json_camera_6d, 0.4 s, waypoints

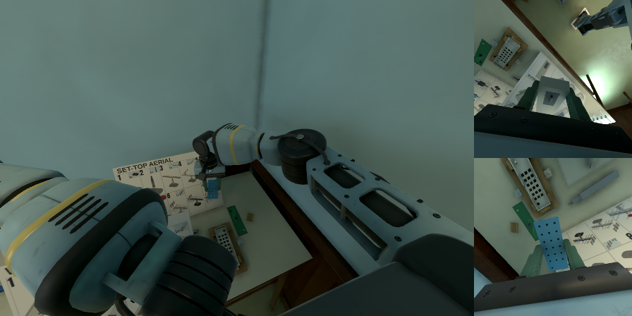R -101 122 651, 1 82 57, -99 7 -9, 41. L -94 274 297, -25 70 67, -56 46 -69, 51. Base. Camera 667, 0 -83 -56
{"right": {"position": [-0.101, 0.122, 0.651], "rotation": [0.117, 0.566, -0.816, -0.993, 0.074, -0.092], "gripper": 0.041}, "left": {"position": [-0.094, 0.274, 0.297], "rotation": [0.790, 0.546, -0.280, -0.560, 0.456, -0.692], "gripper": 0.051}, "base": [0.000, 0.000, 0.000]}

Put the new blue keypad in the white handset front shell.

{"right": {"position": [-0.102, 0.122, 0.651], "rotation": [0.117, 0.566, -0.816, -0.993, 0.076, -0.090], "gripper": 0.038}, "left": {"position": [-0.095, 0.274, 0.296], "rotation": [0.790, 0.546, -0.280, -0.560, 0.457, -0.691], "gripper": 0.041}, "base": [-0.004, -0.015, -0.032]}
